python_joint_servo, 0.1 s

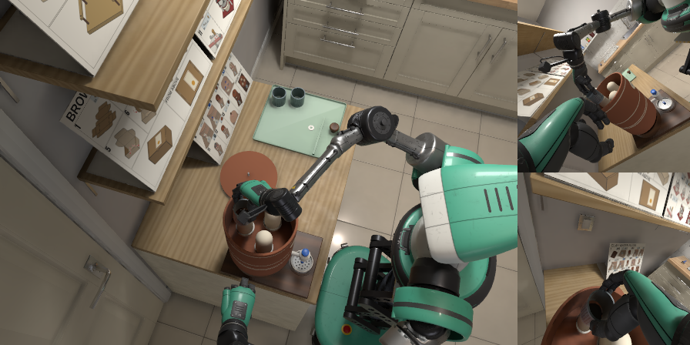R joints 124 2 -100 70 82 -94 115, 556 61 383, 19 18 -97, 70 -71 0, 51, tips 15 12 124, 24 79 125, 6 79 125, -10 42 56, -22 42 51. L joints 70 56 -26 81 114 -100 -60, 485 298 388, 19 -25 -95, -4 97 -26, 24, tips 15 -27 124, 23 -67 125, 6 -66 125, -10 -40 66, -22 -40 59. Torso joints 312. Base. Camera 382 484 1556, 13 -42 -90, -96 -29 0
right.servo_j([2.159, 0.028, -1.744, 1.224, 1.424, -1.641, 2.001])
right.gripper.move(0.051)
right.move_thumb(0.015, 0.012, 0.124)
right.move_index(0.024, 0.079, 0.125)
right.move_middle(0.006, 0.079, 0.125)
right.move_ring(-0.010, 0.042, 0.056)
right.move_little(-0.022, 0.042, 0.051)
left.servo_j([1.223, 0.979, -0.448, 1.406, 1.990, -1.746, -1.042])
left.gripper.move(0.024)
left.move_thumb(0.015, -0.027, 0.124)
left.move_index(0.023, -0.067, 0.125)
left.move_middle(0.006, -0.066, 0.125)
left.move_ring(-0.010, -0.040, 0.066)
left.move_little(-0.022, -0.040, 0.059)
torso.move(0.312)
base.move(0.000, 0.000, 0.000)

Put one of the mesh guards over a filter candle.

right.servo_j([2.134, 0.039, -1.781, 1.276, 1.414, -1.602, 2.054])
right.gripper.move(0.037)
right.move_thumb(0.016, 0.026, 0.123)
right.move_index(0.023, 0.072, 0.124)
right.move_middle(0.006, 0.071, 0.124)
right.move_ring(-0.010, 0.042, 0.057)
right.move_little(-0.021, 0.041, 0.051)
left.servo_j([1.221, 0.980, -0.448, 1.407, 1.990, -1.745, -1.043])
left.move_thumb(0.015, -0.028, 0.124)
left.move_little(-0.021, -0.040, 0.059)
